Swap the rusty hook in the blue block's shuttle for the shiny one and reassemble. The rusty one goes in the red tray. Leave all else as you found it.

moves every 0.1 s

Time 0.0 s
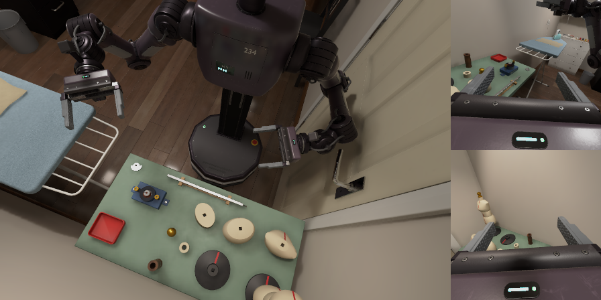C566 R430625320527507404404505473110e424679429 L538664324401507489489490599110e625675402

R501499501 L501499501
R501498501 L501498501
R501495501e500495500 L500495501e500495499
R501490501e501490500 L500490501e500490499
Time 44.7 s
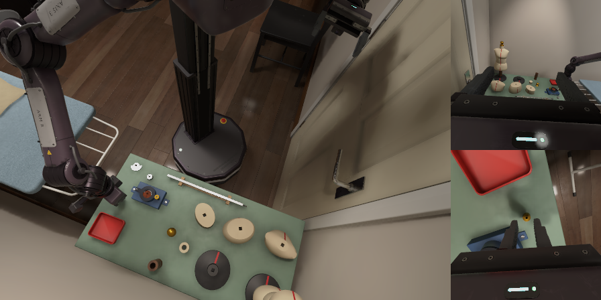C566 R419712292500600500425500567027e405597350 L580602372455508411411490544110e562613489

R511479500500550500500
R514481500500550500500e511519519
R517484499500550500500
R520488500500550500500
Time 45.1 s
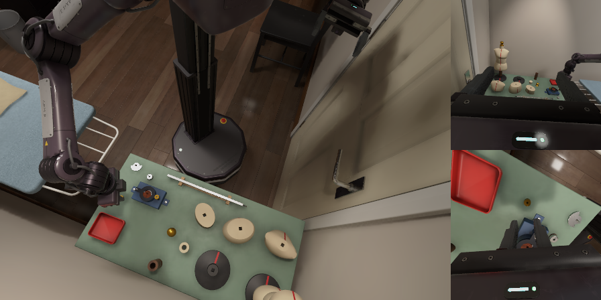C566 R425703292500600500492500600027e409605359 L580602372455508411411490544110e562612489

R522491500500550500500
R523494499500550500500
R523497499500550500500
R523498499500550500500
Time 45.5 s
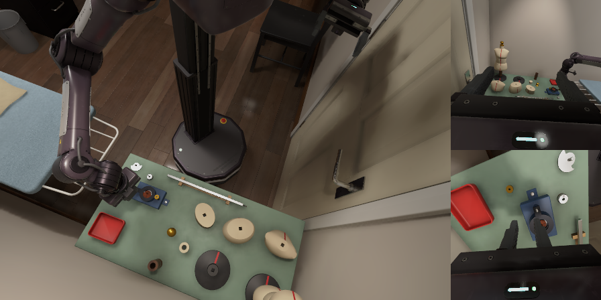C566 R435701292500600500564500577027e418615363 L580602372455508411411490544110e562612489

R524499499500550500500e530525504
R524500500500550500500e533525504
R524500500500550500500e534522504
R523500499500550500500e535519503
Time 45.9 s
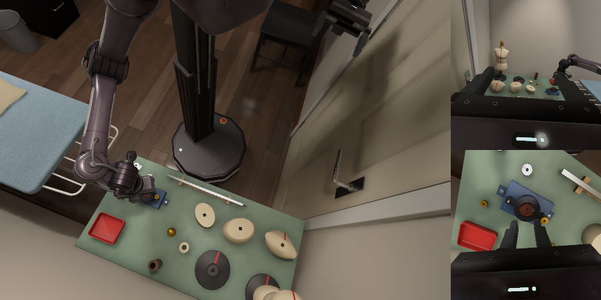C566 R446701292500600500599500511027e432625365 L580602372455508411411490544110e562613489

R521501499500546499500e534516503
R518503500500540500500e531513504
R512506500500528500500
R506509500500515500500
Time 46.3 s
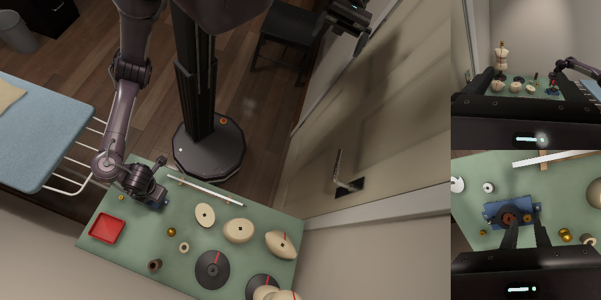C566 R454702291500600500589500454027e444631367 L580602372455507411411490544110e562613489

R501506501499506500500
R499502501
R499500501500500500500
hold
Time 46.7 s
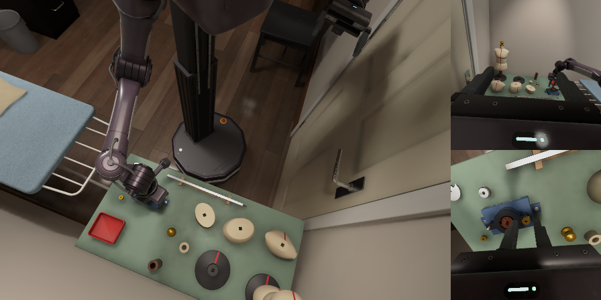C566 R454704291500600500586500449027e444630368 L580602372455507411411490544110e562613489

hold
R500506500500500500497
R499513500
R498512501
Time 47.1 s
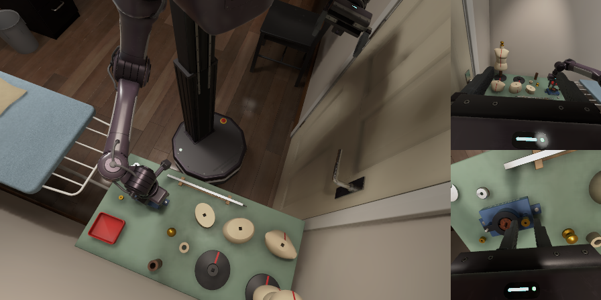C566 R454707291500600500586501449026e442630368 L580602372455507411411490544110e562613489

R499508501499500499500
R500504500
hold
hold
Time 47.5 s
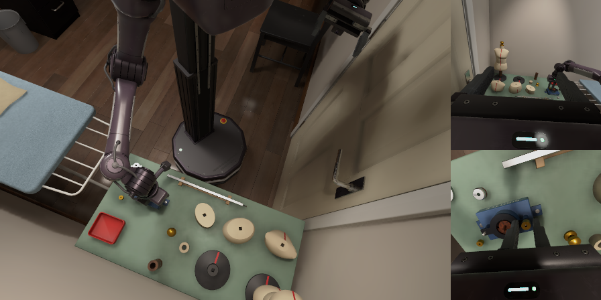C566 R454710291500600500586500449024e441629368 L580602372455507411411490544110e562613489

R500499501500500500482
hold
R500500501
hold
hold
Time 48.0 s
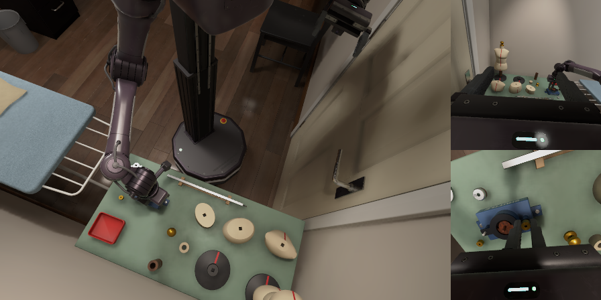C566 R454710291500600500586500449015e441629368 L580602372455507411411490544110e562613489

hold
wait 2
R500499501500477500500
R500499501500453500500
R500499501500446500500
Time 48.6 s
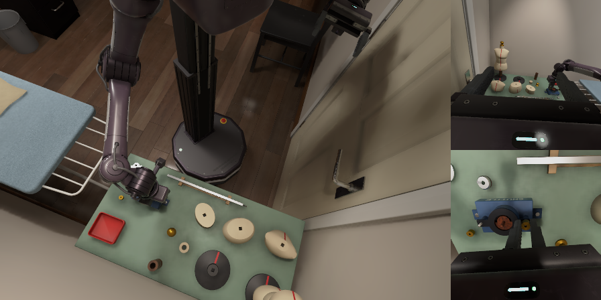C566 R454710291500600500598500482015e435627365 L580602372455507411411490544110e562613489

R500500501500446500500
R500500501500446500500
R499500501500446500500
R499500501500446500500
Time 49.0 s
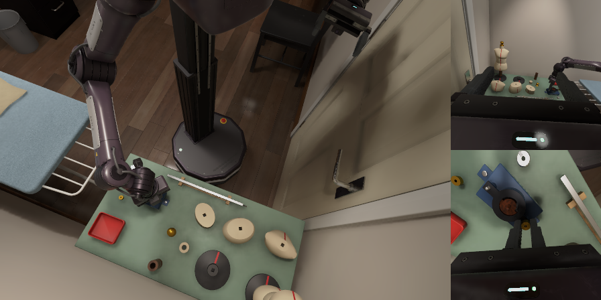C566 R454710291500600500580500560015e422618357 L580602372455507411411490544110e562613489

R499500501500446500500
R499500501499446500500
R499500501499446500500
R499500501500446501500
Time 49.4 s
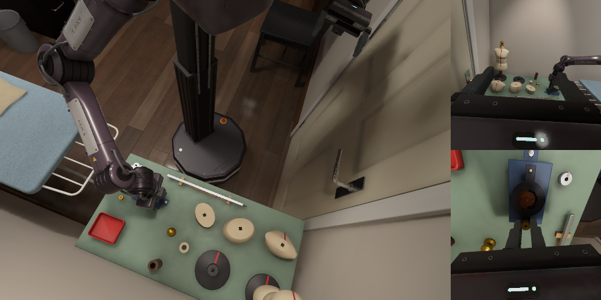C566 R454710291501600500509500600015e414608347 L580602372455507411411490544110e562613489

R499500501500446501500
R499500501500446501500
R499500501500446500500
R499500501500446500500e496483482
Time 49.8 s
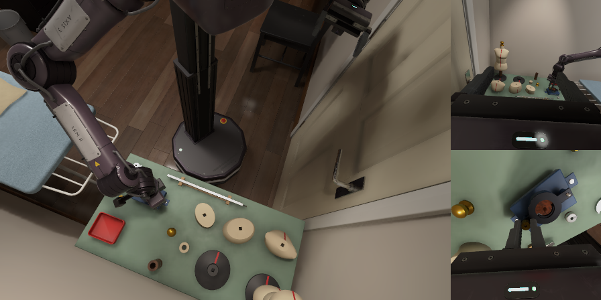C566 R454710291500600500432500573015e411599337 L580602372455507411411490544110e562613489

R500500501500446500500
R500500500499446500500
R500500500499446500500
R500500500500446500500
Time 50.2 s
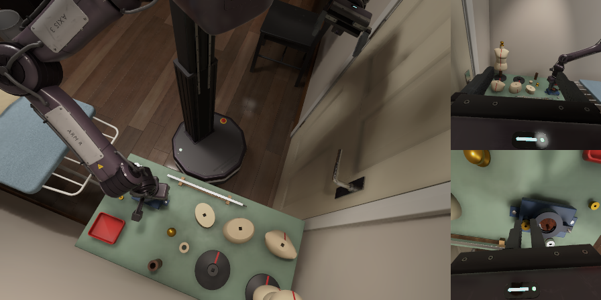C566 R454710291500600500400500499014e410592329 L580602372455507411411490544110e562613489

R500500500500445500500
R500500500500445500500e502492490
R500500501500446500500
R500500501499446500500
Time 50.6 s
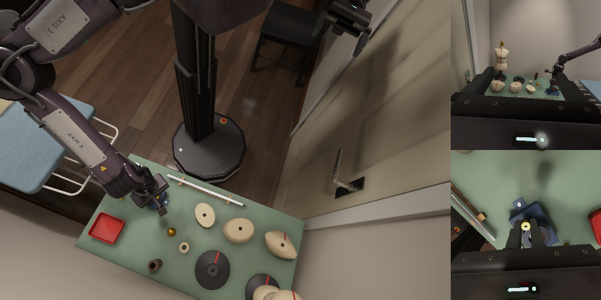C566 R454710291500600500434500425014e412587324 L580602372455507411411490544110e562613489

R500500501499446500500
R500500501500446500500
R500500501500449500510
R500500501500468500509
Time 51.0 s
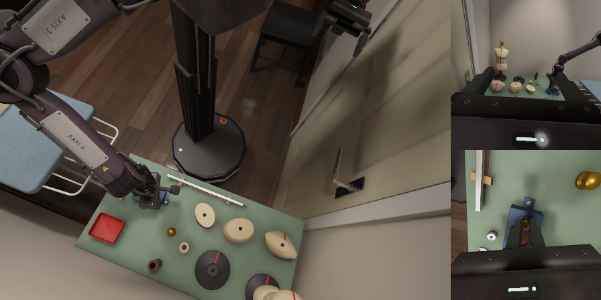C566 R454710291500600500509500400014e413584320 L580602372455508411411490544110e562613489

R500500501500494500500
R500500501500522500500
R500500501500544500500e498508508
R500499500500553500500
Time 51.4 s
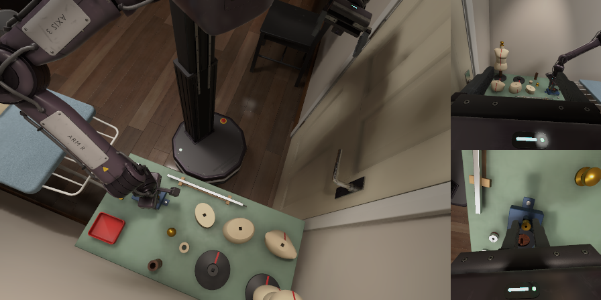C566 R454710291500600500483500401023e412585322 L580602372455508411411490544110e562613489

R500499501500555500500
R501499501500555500500
R500499501500554500500
R500499501500554500500e498511512
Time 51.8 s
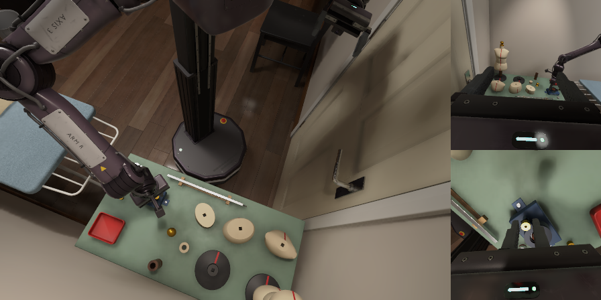C566 R454710291500600500416500446023e411588325 L580602372455508411411490544110e562613489

R500499501500554500500
R500500501500555500500
R500499501500555500500
R500499501500554500500e501518519
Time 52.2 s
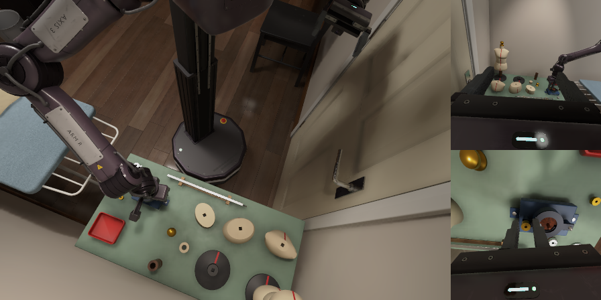C566 R454710291501600500404501527023e410594331 L580602372455508411411490544110e562613489

R500499501500554500500
R500500502500554501500
R500500501500554501500
R501499501500554500500
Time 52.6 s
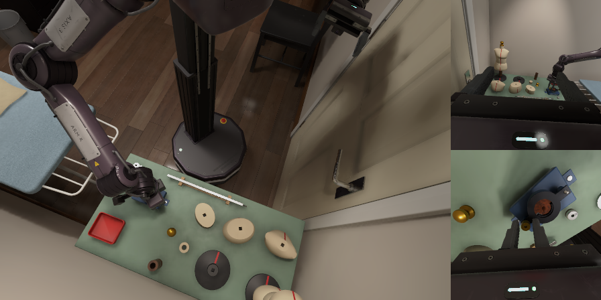C566 R454710291500600500455500589023e411602340 L580602372455508411411490544110e562613489

R500499501500554500500
R500500501500554500500e512523523
R500500501500554500500
R500499501500555500500
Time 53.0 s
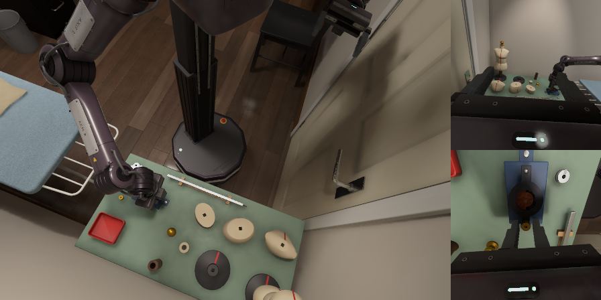C566 R454710291500600500536500593023e416612350 L580602372455508411411490544110e562613489

R500499500500554500500
R500500500500554500500
R500500501500554500500
R500499501500554500500
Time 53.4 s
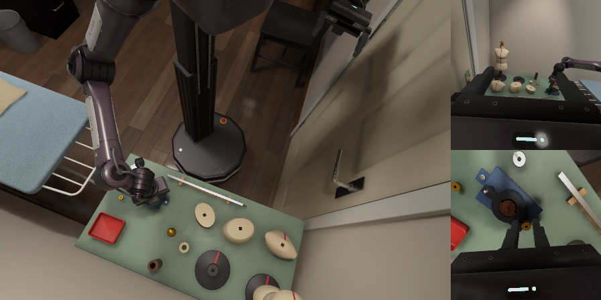C566 R454710291501600500593499536023e424620359 L580602372455508411411490544110e562613489

R500499501500554500500e531520519
R500499501500554500500
R500500501500550501486
R500500501500531501500
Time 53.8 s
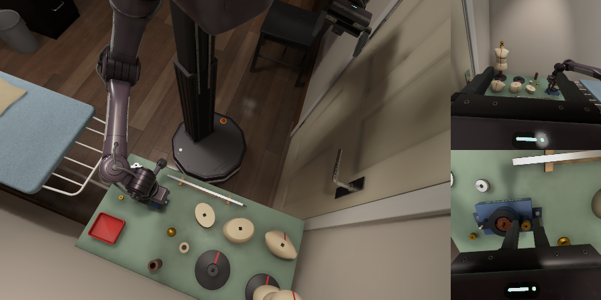C566 R454710291500600500590500457023e438628367 L580602372455508411411490544110e562613489

hold
R499499500
hold
hold
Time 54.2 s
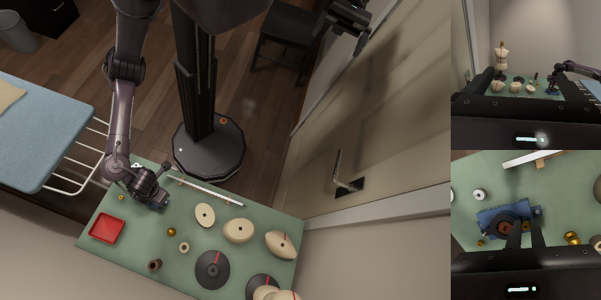C566 R454710291500600500586500449014e440629367 L580602372455507411411490544110e562613489

hold
R499499500499500500494
hold
hold
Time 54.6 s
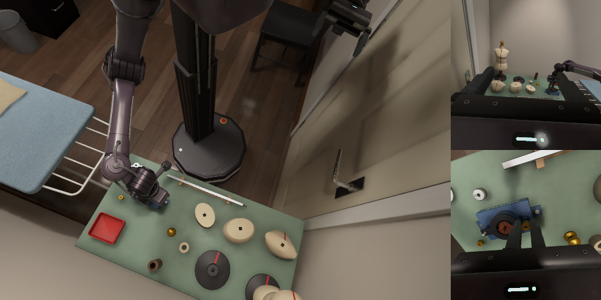C566 R454710291500600500586500449014e439629368 L580602372455507411411490544110e562613489

hold
hold
R500499500500477500500
R500499500500454500500
R499499500500446500500
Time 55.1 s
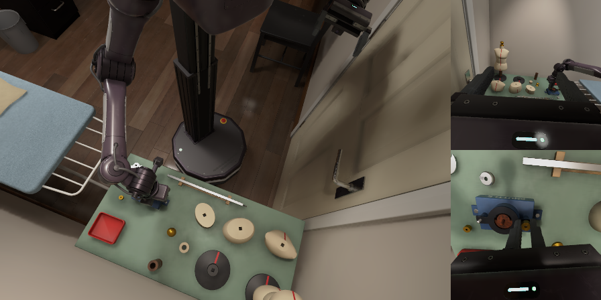C566 R454710291500600500600500491014e433626364 L580602372455507411411490544110e562613489

R499499500500445500500
R500499500500445500500
R500499500500445500500
R500499500500445500500
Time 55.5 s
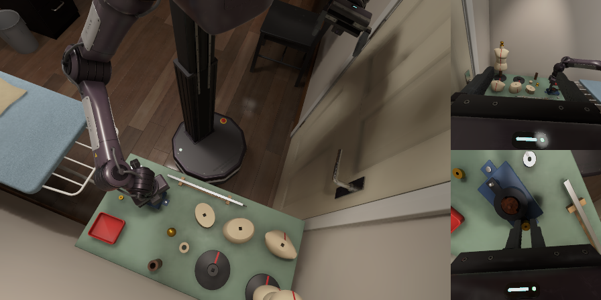C566 R454710291500600500573500568014e421617356 L580602372455507411411490544110e562613489

R500499501500445500500
R500499501500445500500
R500499501499446500500
R500500501499446500500
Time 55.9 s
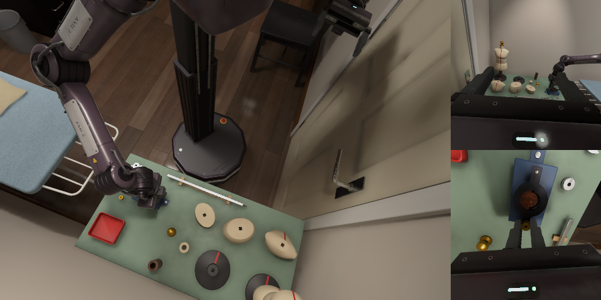C566 R454710291501600500499500600014e414608346 L580602372455507411411490544110e562613489

R500500501500446501500
R500500501500446501500
R500500501500446500500e495482481
R500500501500446500500
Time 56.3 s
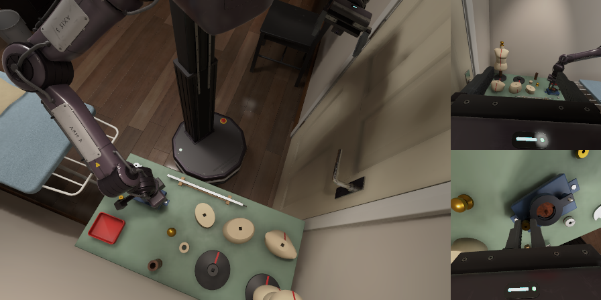C566 R454710291500600500425500566014e411599337 L580602372455507411411490544110e562613489

R500500501500445500500
R500500501500446500500
R500500501500446500500
R500500501500446500500e501489488
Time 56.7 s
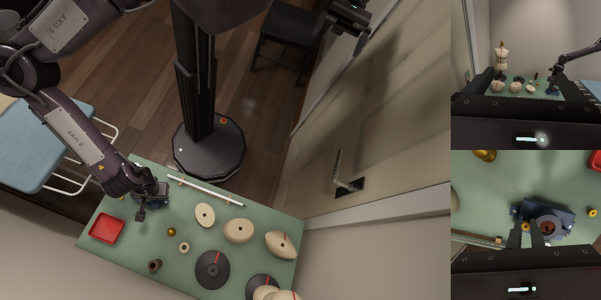C566 R454710291500600500401500489014e411591328 L580602372455507411411490544110e562613489

R500500501500446500500
R500500501500446500500
R500500501500445500500
R500500501500445500500
